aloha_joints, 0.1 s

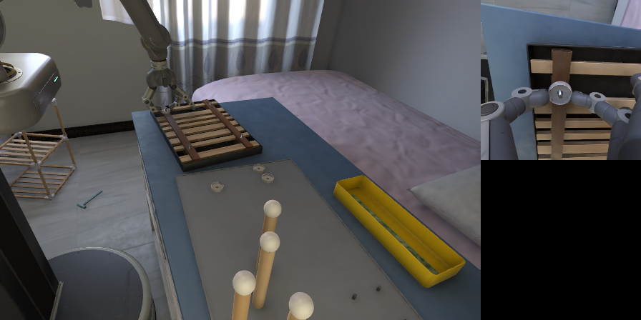R joints -60 56 -10 95 5 32 22, 422 455 828, 5 1 -100, 97 22 5, 30, tips 0 -29 158, 30 111 167, 0 25 160, -30 112 167. Torso joints 852. Base. Camera 406 -676 1366, 25 78 -57, 96 -25 7
[-1.041, 0.973, -0.169, 1.659, 0.089, 0.563, 0.380, 0.20, 0.000, -0.029, 0.158, 0.030, 0.111, 0.167, 0.000, 0.025, 0.160, -0.030, 0.112, 0.167, 0.852, 0.000, 0.000, 0.000]

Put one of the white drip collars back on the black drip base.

[-1.040, 0.971, -0.167, 1.660, 0.086, 0.564, 0.373, 0.18, 0.000, -0.028, 0.158, 0.030, 0.111, 0.167, 0.000, 0.024, 0.160, -0.030, 0.111, 0.167, 0.852, 0.000, 0.000, 0.000]
